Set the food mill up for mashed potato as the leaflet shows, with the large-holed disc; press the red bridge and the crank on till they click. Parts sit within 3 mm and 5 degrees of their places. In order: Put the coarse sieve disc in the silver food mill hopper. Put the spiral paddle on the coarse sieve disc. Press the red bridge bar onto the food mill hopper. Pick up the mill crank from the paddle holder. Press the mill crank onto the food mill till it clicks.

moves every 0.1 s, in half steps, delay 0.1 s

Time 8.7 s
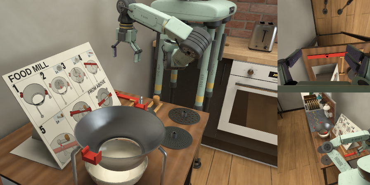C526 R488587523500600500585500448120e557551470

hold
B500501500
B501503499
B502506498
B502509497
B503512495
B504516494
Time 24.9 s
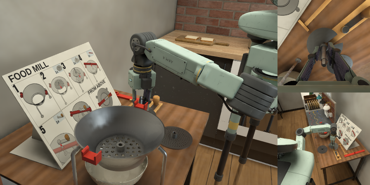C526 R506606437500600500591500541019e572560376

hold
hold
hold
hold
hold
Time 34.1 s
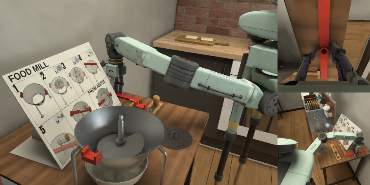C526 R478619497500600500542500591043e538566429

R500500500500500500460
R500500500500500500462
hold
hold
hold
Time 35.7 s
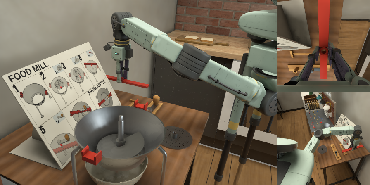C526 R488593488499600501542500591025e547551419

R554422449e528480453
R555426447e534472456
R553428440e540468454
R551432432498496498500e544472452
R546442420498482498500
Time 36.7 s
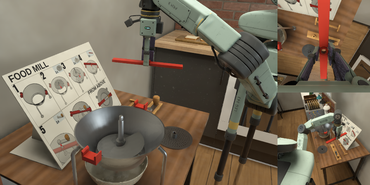C526 R511563447500600501508499600025e573540390

R491504391498452500500
R485506393498452500500
R477506393498452500500
R471506397500454500500e513510483
R467508396500452500500
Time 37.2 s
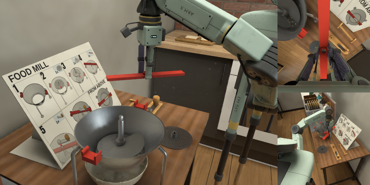C526 R507564418500600500464500593025e582541382

R465508398498452500500
R463506400498452500500
R463508402498454502500
R461508400498452502500
R463508402498454500500
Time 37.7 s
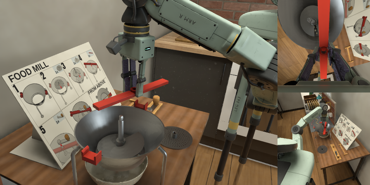C526 R498567389500600501426500567025e578543382

R468506420498462500500
R475506441498470502500
R486502467498484502500
R494500490498494502500
hold
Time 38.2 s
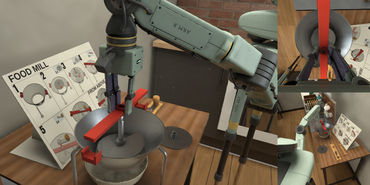C526 R492568373500600501410500544025e572546385

hold
R500500500
hold
R500506500
R498514500
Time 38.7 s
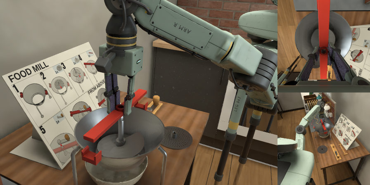C526 R492568373500600500410500544025e573546385

R498522500500502498500
R500524500
R500524500
R500522500
R500522500
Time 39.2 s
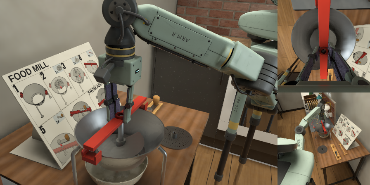C526 R491575373501600500411500545025e574548382

R500522500
R500518502
R498510500
hold
hold
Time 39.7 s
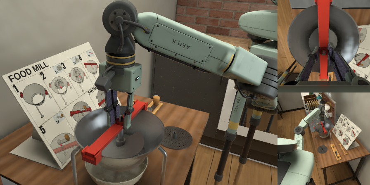C526 R491578373500600500410500544025e575549380

R500508500
R500514500
R498520500
R498526500
R498530500
hold
R498530500
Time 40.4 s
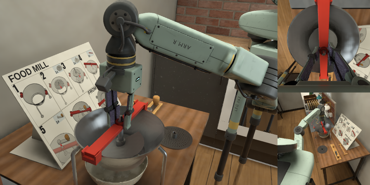C526 R492578373499600500410499544025e576549379

R498528500
R498520500
R498510500
R498502500
R498494500
R498492500
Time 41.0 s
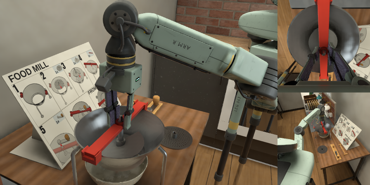C526 R492578373500600501410500544025e575549380

hold
hold
R498496500
R498498500500502500512
R498500500
hold
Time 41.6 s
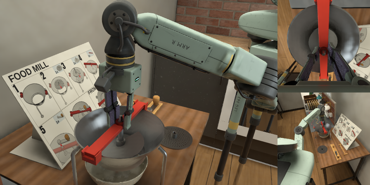C526 R491578373501600501411500545034e575549380

hold
R502496500500502500509
R502478500500508500500
R502458502500514500500
R503444514500520500500
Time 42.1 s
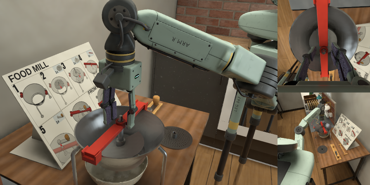C526 R491574373501600501413500550046e574548382

R509444530500526500500
R515458557500530500500
R524474579498532500500
R528486591498534500500
R530494595500536500500
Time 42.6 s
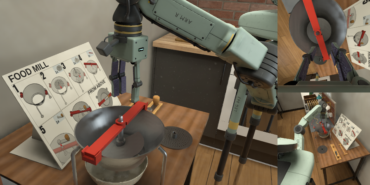C526 R496563390500600499431501572046e577542384

R529498597502536500500
R529500597502536500500
R529502597502536500500
R529506597502536498500e494504502
R530514594502536498500e488508501
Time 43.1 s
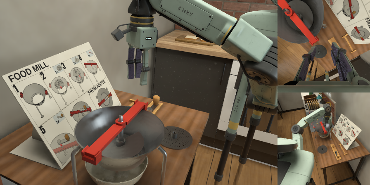C526 R505564419500600499463501593046e580540384

R530524595502536498500e486510501
R528534589502536500500
R524546583502536500500
R522560577502534498500
R521568571502534498500
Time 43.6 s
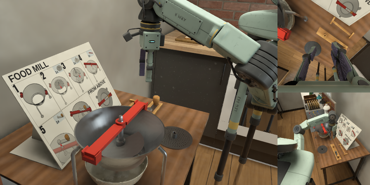C526 R511574440500600500492500600046e575544384

R519574563502536500500
R517578557502536500500
R516584553500536500500
R514580545500532500500
R509568528502526500500
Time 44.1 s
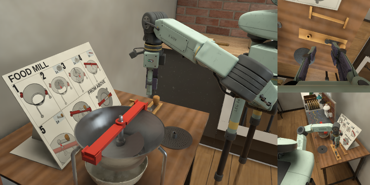C526 R516596455500600499526501597046e567553384

R504552510502520500500
R502528502502512500500
R500508500
hold
hold
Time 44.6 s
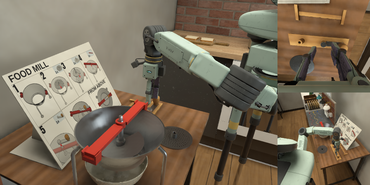C526 R517603457500600500535500594046e566558382

R498516500
R500534500
R500548500
R500550500500500500489
R500542500
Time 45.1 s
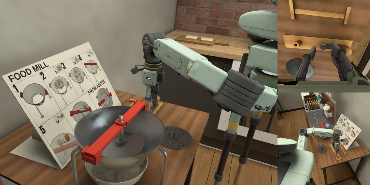C526 R516612457500600500535500594045e565561381

R500530500e496520494
R500514500
hold
hold
R500500498500500500465
hold
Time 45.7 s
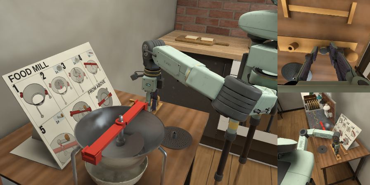C526 R516616457500600500535500594035e565564380

R500500500
hold
hold
hold
hold
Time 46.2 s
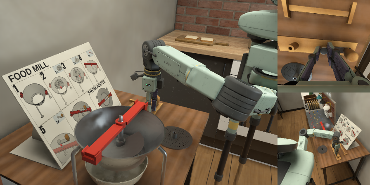C526 R516616457500600500535500594022e565564380

hold
hold
hold
R498480494
R495456486
R490436465
